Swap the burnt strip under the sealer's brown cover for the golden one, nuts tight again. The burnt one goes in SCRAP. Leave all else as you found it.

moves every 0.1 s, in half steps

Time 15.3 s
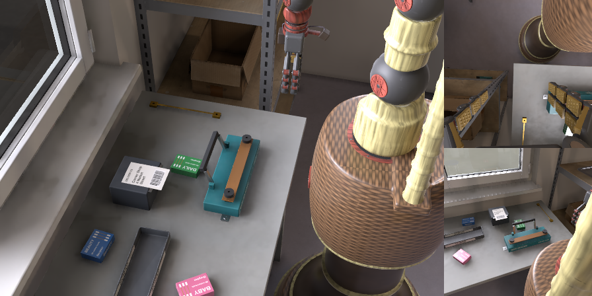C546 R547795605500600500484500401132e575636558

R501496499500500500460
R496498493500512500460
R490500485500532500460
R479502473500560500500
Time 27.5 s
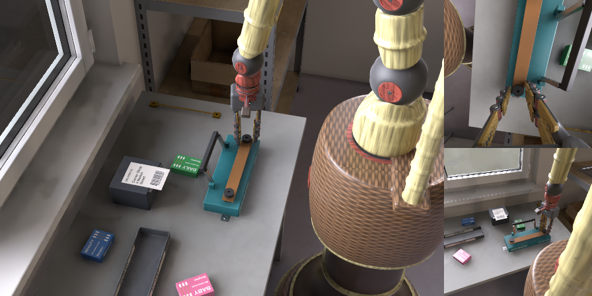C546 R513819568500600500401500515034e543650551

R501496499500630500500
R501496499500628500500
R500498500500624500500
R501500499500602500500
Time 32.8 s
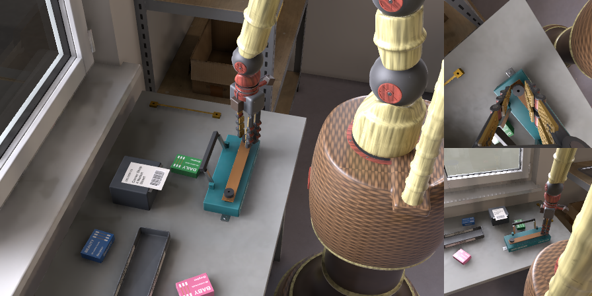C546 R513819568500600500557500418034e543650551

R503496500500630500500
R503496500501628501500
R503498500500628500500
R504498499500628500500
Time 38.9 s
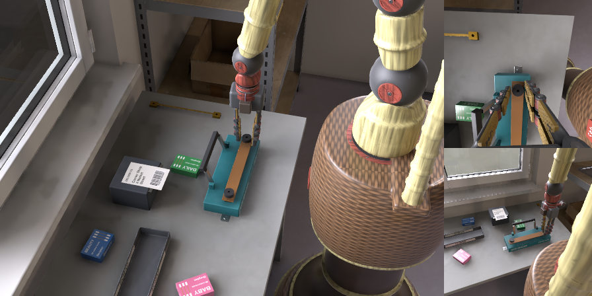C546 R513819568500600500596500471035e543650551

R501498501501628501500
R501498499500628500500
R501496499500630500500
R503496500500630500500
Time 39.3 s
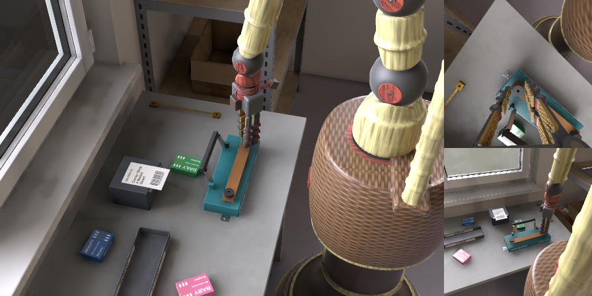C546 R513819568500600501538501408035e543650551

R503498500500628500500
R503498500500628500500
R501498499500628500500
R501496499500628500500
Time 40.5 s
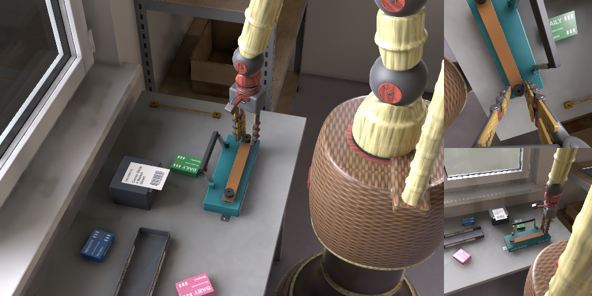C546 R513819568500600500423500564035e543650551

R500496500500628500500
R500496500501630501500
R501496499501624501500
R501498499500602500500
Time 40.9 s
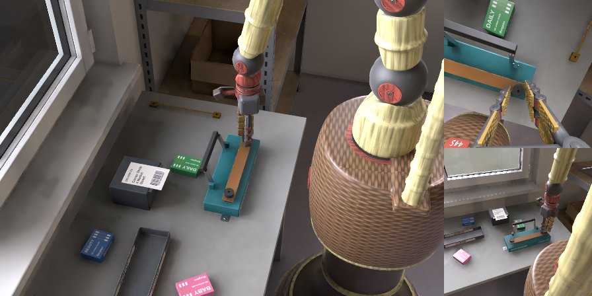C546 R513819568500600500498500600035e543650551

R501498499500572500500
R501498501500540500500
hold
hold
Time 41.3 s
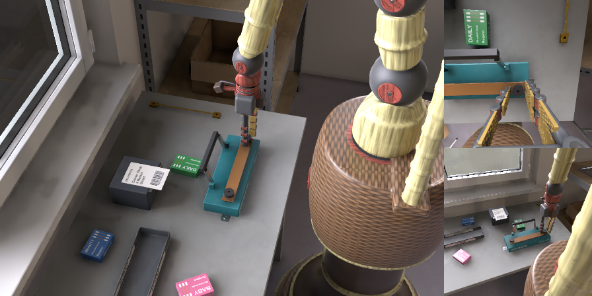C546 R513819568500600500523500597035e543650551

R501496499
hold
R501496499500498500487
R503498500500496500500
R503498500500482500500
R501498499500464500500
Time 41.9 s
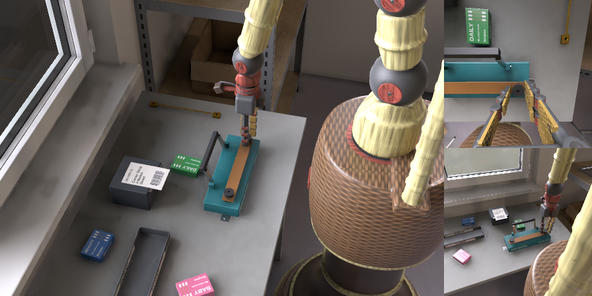C546 R513819568500600500519500598032e543650551

R501496499500434500500
R503496500500402500500
R503496500500380500500
R503496500500374500500
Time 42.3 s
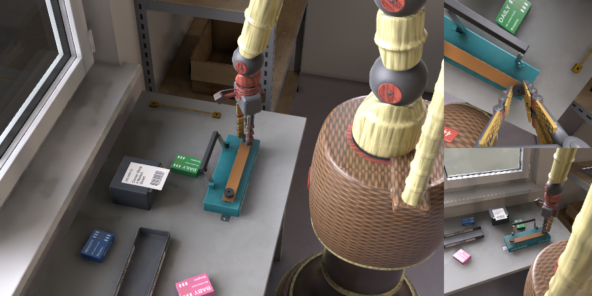C546 R513819568500600500459500591026e543650551

R503496500500372500500
R503496500500372500500
R501496499500370500500
R501496499500370500500
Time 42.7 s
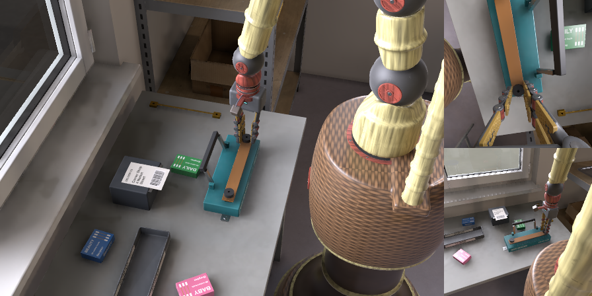C546 R513819568500600501404500527026e543650551

R501496499500370500500
R501496499499372499500
R501496499499372499500
R501496499500372500500
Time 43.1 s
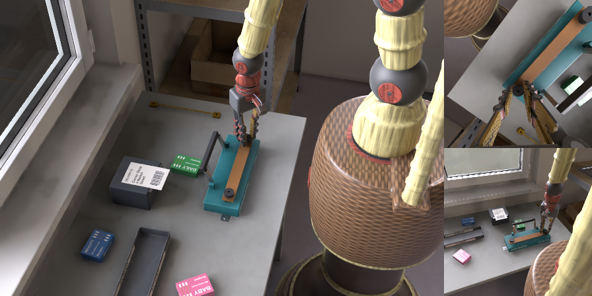C546 R513819568500600500418500442026e543650551

R501496499500372500500
R501496499500370500500
R501496499499370499500
R501496499499372499500
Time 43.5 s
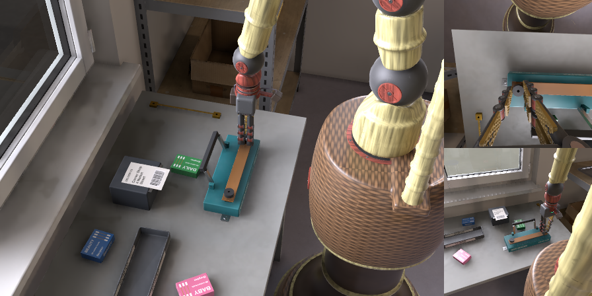C546 R513819568500600501494501400026e543650551

R501496499500372500500
R501496499500372500500
R501496499500370500500
R501496499500370500500
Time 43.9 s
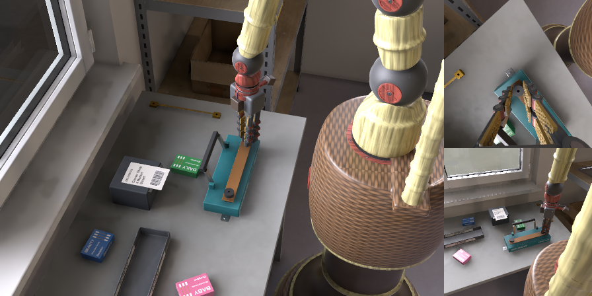C546 R513819568500600501573501432026e542650551

R501496499500372500500
R501496499500372500500
R501496499500372500500
R501496499500370500500
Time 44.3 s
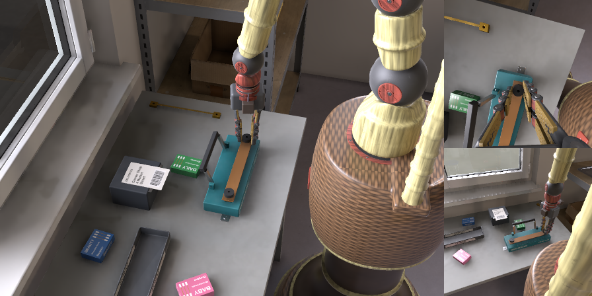C546 R513819568500600501599500513026e542650551

R501496499500386500500
R501496499500412500500
R503496500500444500500
hold
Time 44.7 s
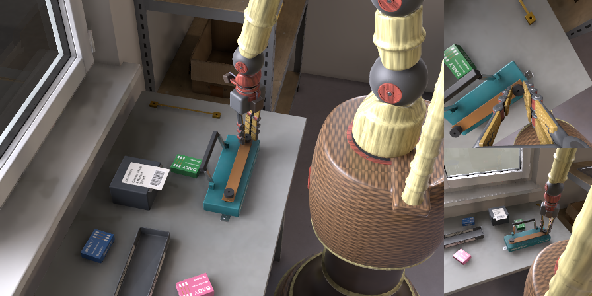C546 R513818568499600500572500570026e542650551

hold
hold
R501496499500502500510
R501496499500508500508
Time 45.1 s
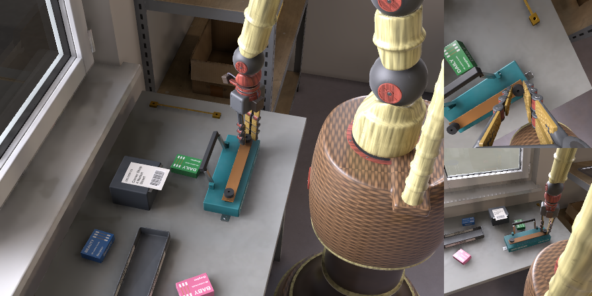C546 R513818568499600500570500571026e542650551

R501496499500526500500
R501496499500550500500
R501496499500582500500
R503498500500610500500
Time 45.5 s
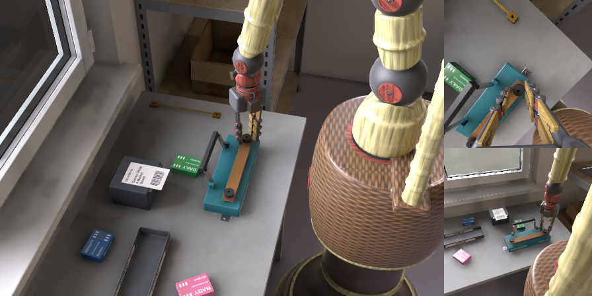C546 R513818568499600500593500537034e542650551

R503498500500624500500
R501498501500628500500
R500496500500630500500
R503498500500630500500
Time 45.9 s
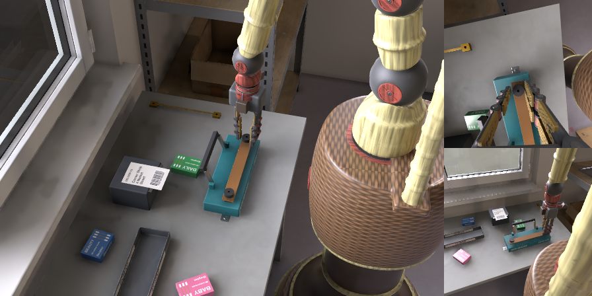C546 R513818568500600500587501451034e542650551

R503498500500628500500
R503498500500628500500
R500496500500628500500
R501496499500628500500
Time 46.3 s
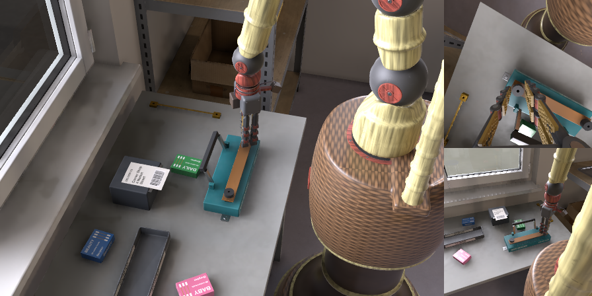C546 R513818568500600500518500402034e542650551

R503496500500628500500
R503498500500630500500
R503498500500630500500
R501498499500628500500
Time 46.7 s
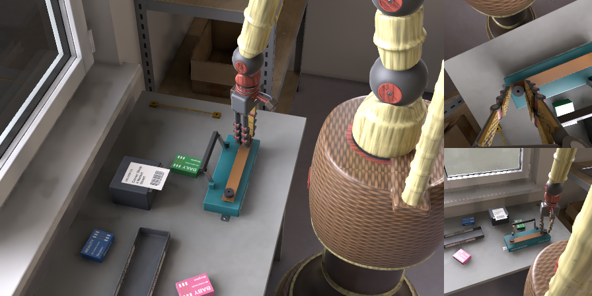C546 R513819568500600500434500424034e543650551

R501496499500628500500
R501496499500628500500
R501496499501628501500
R501498499501628501500
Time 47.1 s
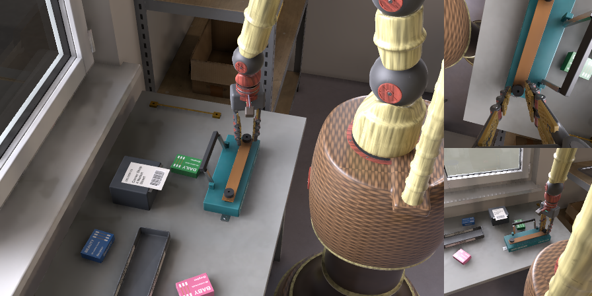C546 R513818568500600501400500502034e543650551

R501498499500630500500
R503496500500630500500
R503496500500628500500
R501496499500628500500
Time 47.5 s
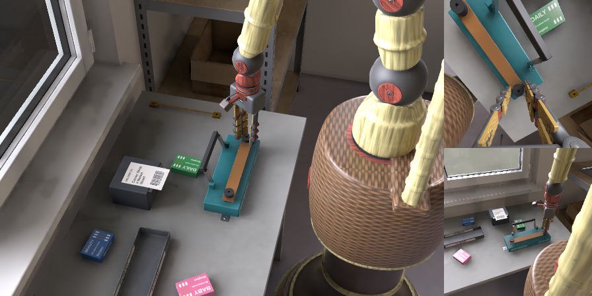C546 R513818568500600500439500579034e543650551

R501498499500628500500
R500498500500624500500
R501498499501602501500
R501496499501572501500
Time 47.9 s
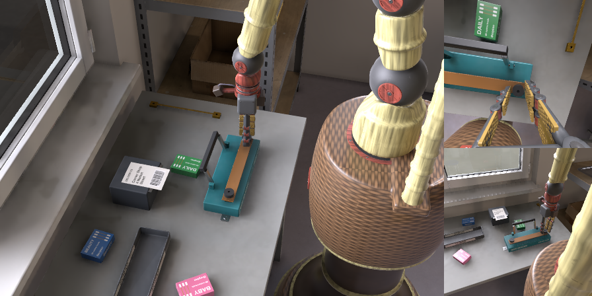C546 R513818568500600500512500599034e543650551

R501496499500538500500
hold
R501498501500502500500
R503498500
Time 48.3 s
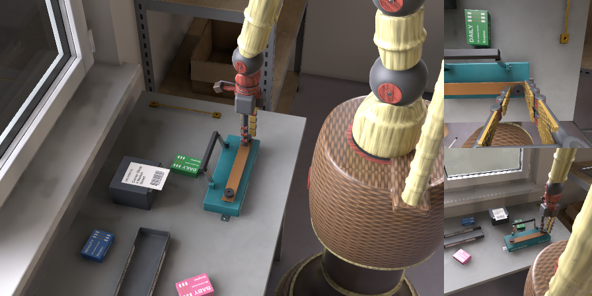C546 R513818568500600500523500597034e543650551

hold
hold
R501498499500498500487
R501498499500492500500
R501496499500474500500
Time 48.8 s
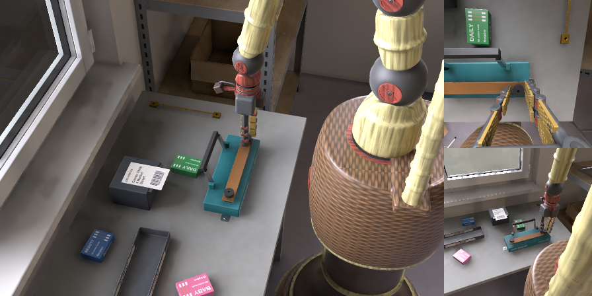C546 R513819568500600500521500598034e543650551

R503496500500450500500
R503496500500418500500
R503498500500390500500
R501498499500376500500
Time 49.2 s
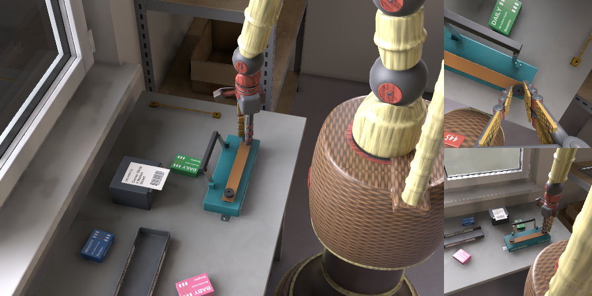C546 R513818568500600500470500595026e543650551

R501498499500372500500
R501498499500370500500
R501498499500370500500
R501498499500372500500
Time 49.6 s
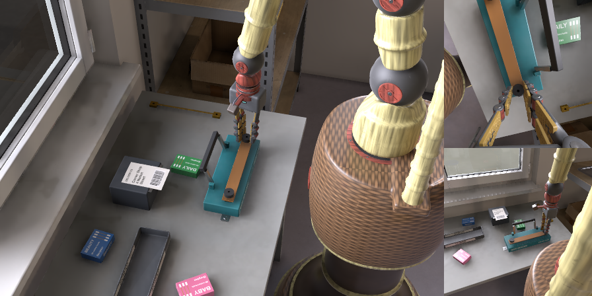C546 R513818568500600501407500537026e543650551

R501498499499372499500
R501498499499372499500
R501498499499370499500
R501498499500370500500
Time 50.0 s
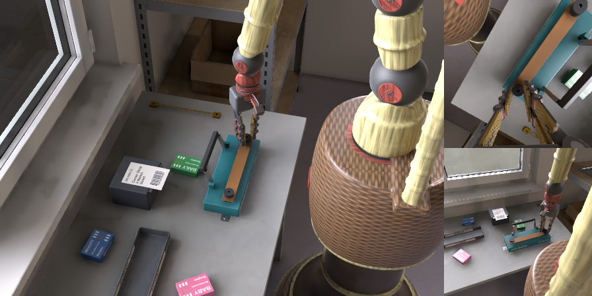C546 R513818568500600501413500451026e542650551

R501498499500372500500
R501498499499372499500
R501498499499372499500
R501498499500372500500
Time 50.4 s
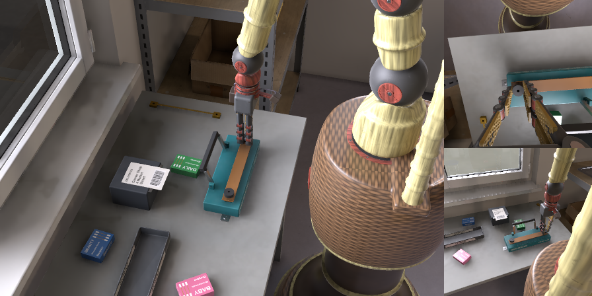C546 R513818568500600500482500402026e542650552

R503498497500372500500
R501498499500370500500
R501498499500370500500
R501498499500372500500
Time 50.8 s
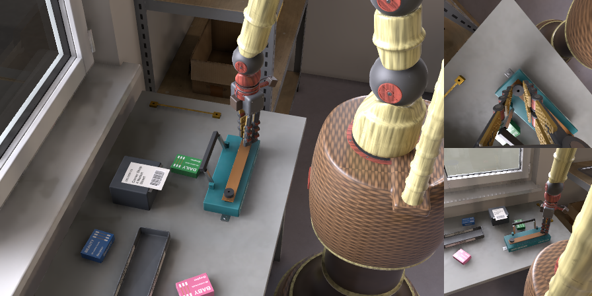C546 R513818568500600501565501424026e542649551

R501498499500372500500
R501498499500372500500
R501496499500370500500
R503496500500370500500
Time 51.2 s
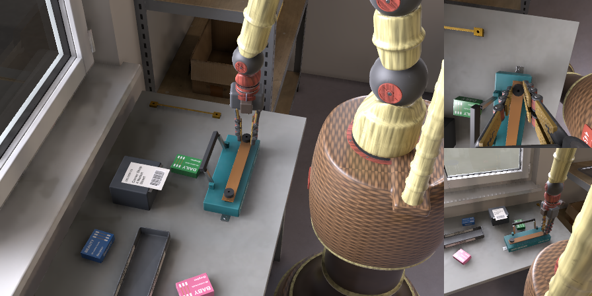C546 R513818568500600501600500503026e542649551

R503494500500376500500
R501494499500400500500
R501492499500428500500
R501494499500460500500
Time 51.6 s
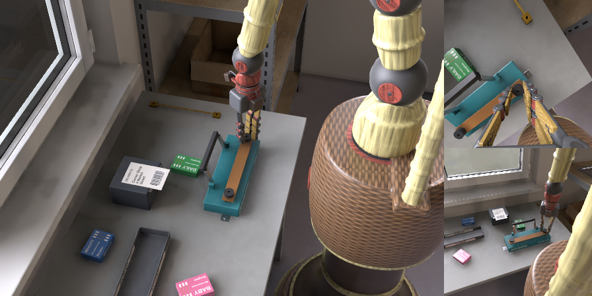C546 R513818568500600501574500567026e542649551

hold
hold
hold
R503488500
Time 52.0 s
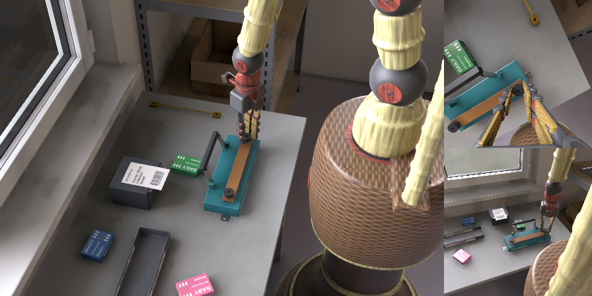C546 R513817568500600501570500572026e542649551

R503478500500504500500
R506470508500530500500
R511470517500560500500
R520476534500588500500
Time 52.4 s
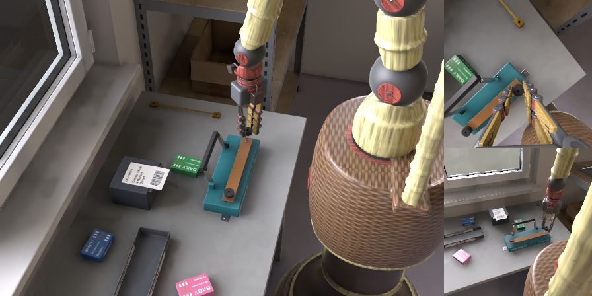C546 R514812570500600500586500551026e546645551

R527486544500604500500
R530500552500612500500
R529510551500614500500
R527522546501614499500
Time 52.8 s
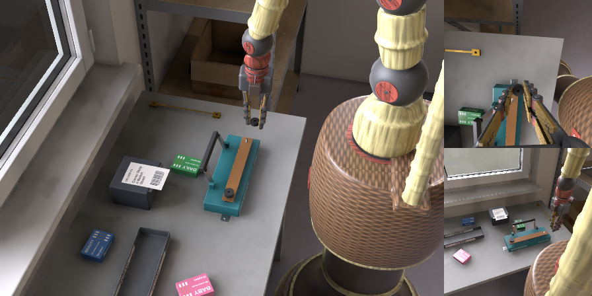C546 R520813580499600500597500476026e550645557

R526530542501614499500
R522540535501614499500
R517546528501612499500
R513548518503606500500
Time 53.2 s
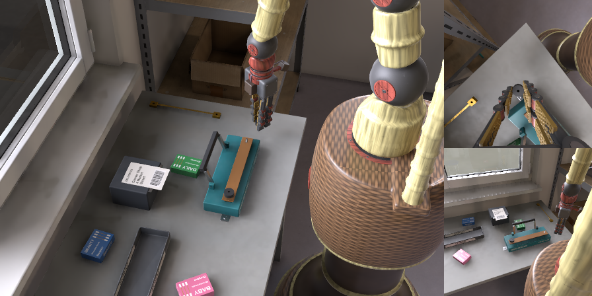C546 R524822587500600500552499415026e548652565

R509544511501596501500
R503534506501578501500
R504526501500558500500
R503520500500532500500
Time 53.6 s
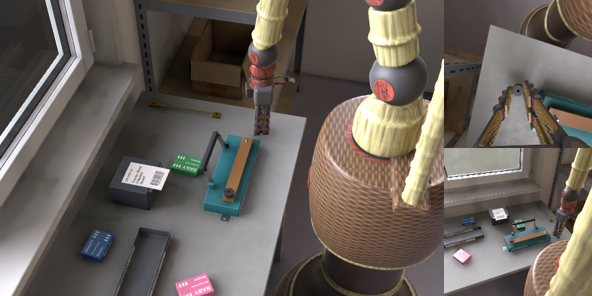C546 R524829589500600500505500400026e545658570

R501514499
R501508499
hold
R503500497
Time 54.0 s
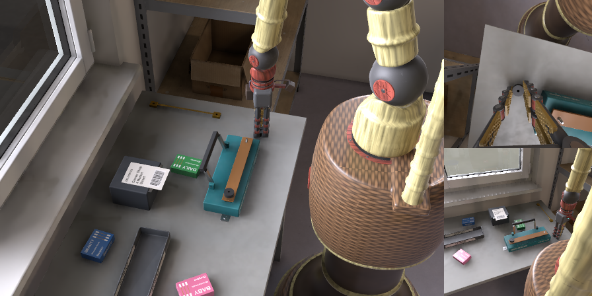C546 R524831589500600500503500400026e544661571

hold
hold
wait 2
R501498499500502500517
hold
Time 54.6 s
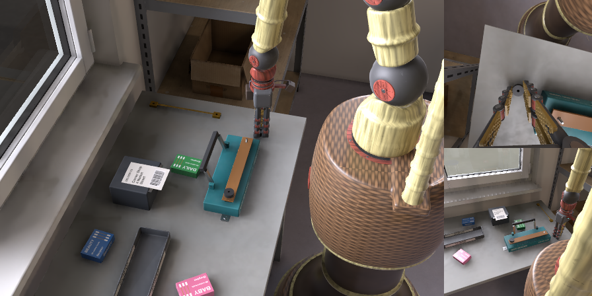C546 R524832589500600500503500400026e544661571

hold
hold
hold
hold
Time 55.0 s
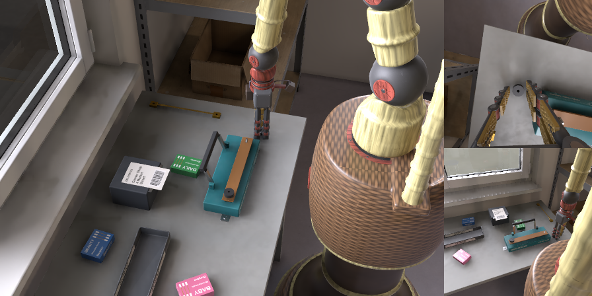C546 R524832589500600500502500400043e544661571

hold
hold
R500488497
R500476497
R500456494501516501500
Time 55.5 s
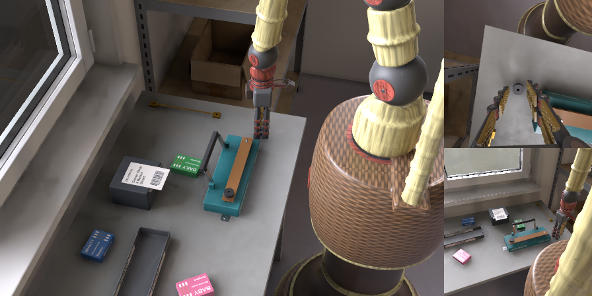C546 R524830589500600500502500400043e544659570

R498436484500544500500
R491420466500574500500
R482418441500594500500
R475426422500602500500
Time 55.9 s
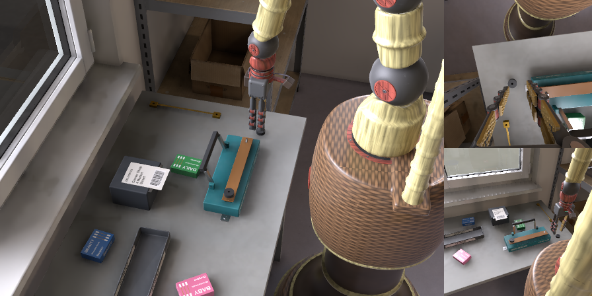C546 R522816583499600501460500409043e550648560

R472442411499602499500
R469454406499602499500
R471466401497600500500
R468472398499600501500
